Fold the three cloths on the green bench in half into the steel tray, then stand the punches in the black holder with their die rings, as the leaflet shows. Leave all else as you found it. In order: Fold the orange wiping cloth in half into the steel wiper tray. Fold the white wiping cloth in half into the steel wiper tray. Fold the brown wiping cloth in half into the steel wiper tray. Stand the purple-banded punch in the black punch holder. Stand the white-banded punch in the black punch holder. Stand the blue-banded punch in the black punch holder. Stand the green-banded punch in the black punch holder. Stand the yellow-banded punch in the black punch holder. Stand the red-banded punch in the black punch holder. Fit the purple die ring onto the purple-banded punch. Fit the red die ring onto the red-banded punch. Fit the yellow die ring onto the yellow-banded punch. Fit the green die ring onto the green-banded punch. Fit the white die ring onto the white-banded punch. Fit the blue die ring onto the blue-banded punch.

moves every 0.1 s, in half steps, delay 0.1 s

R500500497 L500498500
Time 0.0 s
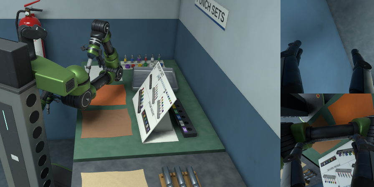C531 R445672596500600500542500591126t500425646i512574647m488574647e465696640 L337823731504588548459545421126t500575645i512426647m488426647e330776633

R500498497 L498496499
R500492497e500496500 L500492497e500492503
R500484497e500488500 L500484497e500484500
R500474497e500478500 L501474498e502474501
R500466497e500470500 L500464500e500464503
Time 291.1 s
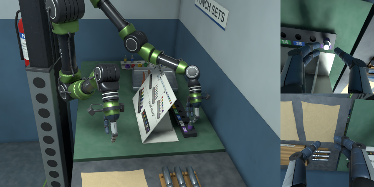C531 R479670462500600500471500596034t500474646i512525647m488525647e427663533 L576712552500600499522499402036t500527645i512474646m488474647e498633609

hold
L498490504
hold
hold
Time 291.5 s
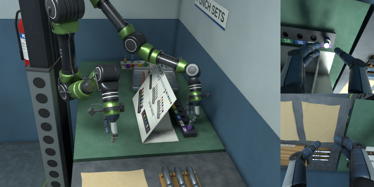C531 R479670462500600500471500596034t500474646i512525647m488525647e427663533 L576710552500600500522500402036t500527645i512474646m488474647e497634609

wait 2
L497494519500498500500
L496490534500496500500
L495486551500492500500
L493486559500492500500
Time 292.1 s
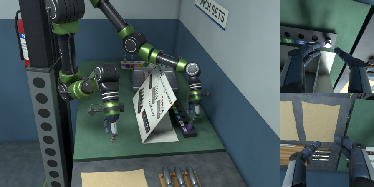C531 R479670462500600500471500596034t500474646i512525647m488525647e427663533 L576709554500600500523500403036t500527645i512474646m488474647e496636611

L494486566500490500500
L495488569500490500500
L493490572500490500500
L491492576500492500500
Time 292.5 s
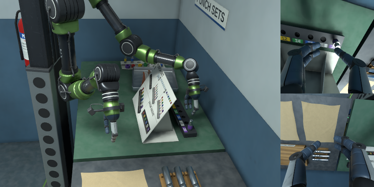C531 R479670463500600500471500596034t500474646i512525647m488525647e427663533 L575707564500600499528499404036t500527645i512474646m488474647e492642617

L491494580502492501500
L489494584502494501500
L489494589500492500500
L487496592500492500500
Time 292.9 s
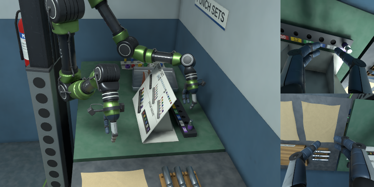C531 R479670462500600500471500596034t500474646i512525647m488525647e427663533 L574706576500600500532500405036t500527645i512474646m488474647e487647623

L488496595500492500500
L485496597500492500500
L484496599500492500500
L485496602502492501500
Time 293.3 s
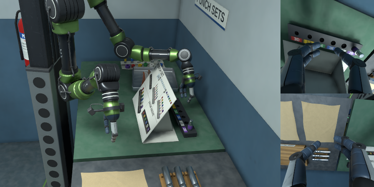C531 R479670463500600500471500596034t500474646i512525647m488525647e427663533 L572705591500600499536499407036t500527645i512474646m488474647e482651630

L483498606502492501500
L482498607502492501500
L483496610500492500500
L482496612500492500500
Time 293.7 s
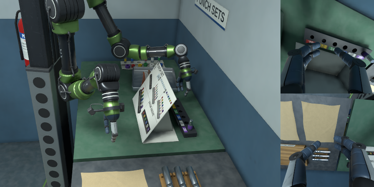C531 R479670463500600500471500596034t500474646i512525647m488525647e427663533 L570705608500600500540500408036t500527645i512474646m488474647e477654636

L481496614500490500500
L480498615502490501500
L480496615502490501500
L480496615500490500500
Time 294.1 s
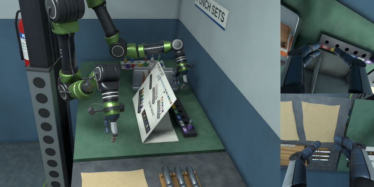C531 R479670463500600500471500596034t500474646i512525647m488525647e427663533 L567705626501600499545499411036t500527645i512474646m488474647e473656642

L480496615500480500500
L481496618500472500500
L482494621502464501500
L482494621502460501500
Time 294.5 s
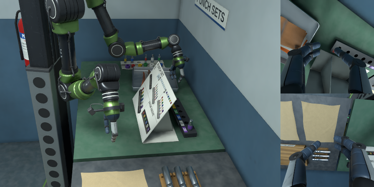C531 R479670463500600500471500596034t500474646i512525647m488525647e427663533 L565704645500600499553499415036t500527645i512474646m488474647e470657647

L480494620502458501500
L480494620500458500500
L479494622500458500500
L479494622502458501500
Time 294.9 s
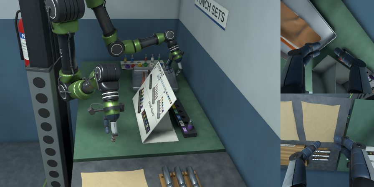C531 R479670463500600500471500596034t500474646i512525647m488525647e427663533 L562703664500600499571499430036t500527645i512474646m488474647e467658651

L478494619503458499500
L477496616502458501500
L475498613502460501500
L474498610500460500500
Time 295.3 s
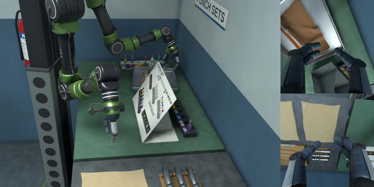C531 R479670463500600500471500596034t500474646i512525647m488525647e427663533 L559703684500600500586500448036t500527645i512474646m488474647e466658656

L469498605501460498500
L468498605501460498500
L465498601502460501500
L464500598502460501500
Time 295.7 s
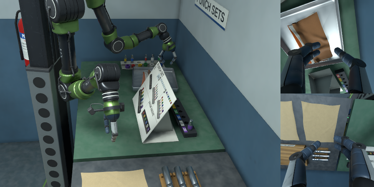C531 R479670463500600500471500596034t500474646i512525647m488525647e427663533 L554703701500600499595499469036t500527645i512474646m488474647e465657660

L464500594502462501500
L463502591502462501500
L464502589502462501500
L465502588503464499500
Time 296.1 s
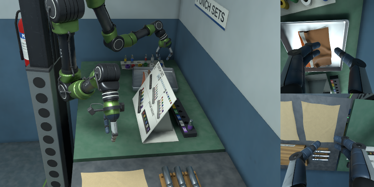C531 R479670463500600500471500596034t500474646i512525647m488525647e427663533 L549703717500600500600500490036t500527645i512474646m488474647e465656665

L466502586501464498500
L465502583501466498500
L466504581500466500500
L469504579502468501500
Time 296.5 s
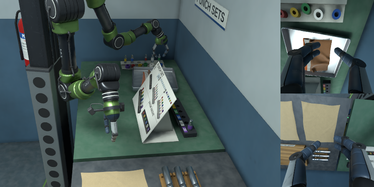C531 R479670463500600500471500596034t500474646i512525647m488525647e427663533 L544704731500600500599500511036t500527645i512474646m488474647e465655669

L472504578502468501500
L473504576502470501500
L476504575500470500500
L478506576500472500500
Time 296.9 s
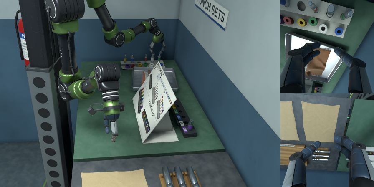C531 R479670463500600500471500596034t500474646i512525647m488525647e427663533 L539705744500600500596500528036t500527645i512474646m488474647e465653674

L480510575501474498500
L481514573503476499500
L485516566502478501500
L486520558502480501500
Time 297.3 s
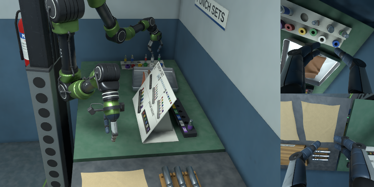C531 R479670463500600500471500596034t500474646i512525647m488525647e427663533 L536707757500600500591500543036t500527645i512474646m488474647e467649681

L490524546502482501500
L491528536503486499500
L494522521
hold
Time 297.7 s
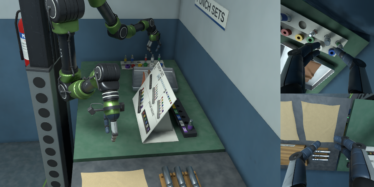C531 R479670463500600500471500596034t500474646i512525647m488525647e427663533 L534711765500600500586500552036t500527645i512474646m488474647e469646686

hold
L498498499500500500500
hold
hold
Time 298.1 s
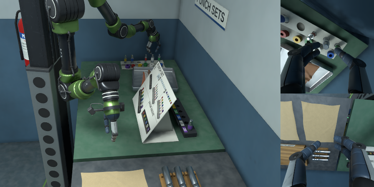C531 R479670463500600500471500596034t500474646i512525647m488525647e427663533 L534712767500600500585500553036t500527645i512474646m488474647e469645687

hold
hold
hold
L497496496
L498496495
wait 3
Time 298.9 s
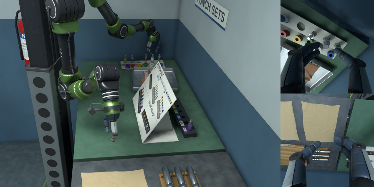C531 R479670463500600500471500596034t500474646i512525647m488525647e427663533 L534712767500600500585500553036t500527645i512474646m488474647e469645687

hold
L498502499
L498508499
L496512498
L496516498
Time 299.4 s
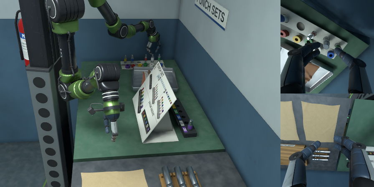C531 R479670463500600500471500596034t500474646i512525647m488525647e427663533 L534713767500600500585500553036t500527645i512474646m488474647e470645687

L496518498
L498518499
L497516501
L496514498
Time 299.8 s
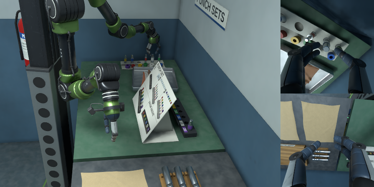C531 R479670463500600500471500596034t500474646i512525647m488525647e427663533 L534717767500600500585500553036t500527645i512474646m488474647e470644688

hold
hold
L498500499
L498498499
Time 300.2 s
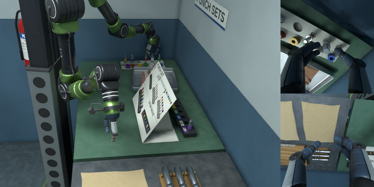C531 R479670463500600500471500596034t500474646i512525647m488525647e427663533 L534718767500600500585500553036t500527645i512474646m488474647e470644688

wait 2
Lt500495500i500504500m500505500
hold
Lt500495500i500504500m500505500
Lt500495500i500504500m500505500
